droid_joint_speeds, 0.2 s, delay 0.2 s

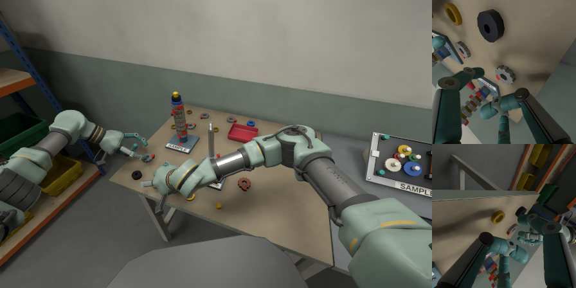R joints 76 12 -101 110 46 -70 91, 498 136 38, 52 52 -67, 48 47 74, 50, tips 0 28 102, 31 18 147, -31 18 146. L joints 70 31 -65 42 138 -95 -54, 647 217 34, 5 -67 -74, -7 74 -67, 65, tips 0 -28 102, 41 -24 147, -40 -23 147. Torso joints 314. Base. Head -9 43. Camera 109 -11 554, 72 -11 -68, -15 -99 0

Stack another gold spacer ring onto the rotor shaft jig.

[-0.01, -0.01, 0.00, -0.01, -0.01, 0.00, 0.00, 0.64, 0.000, 0.000, 0.000, 0.000, 0.000, 0.000, 0.000, 0.000, 0.000, 0.00, 0.00, 0.00, -0.01, 0.00, 0.00, 0.00, 0.54, 0.000, 0.000, 0.000, 0.000, 0.000, 0.000, 0.000, 0.000, 0.000, 0.000, 0.000, 0.000, 0.00, 0.00, 0.00]
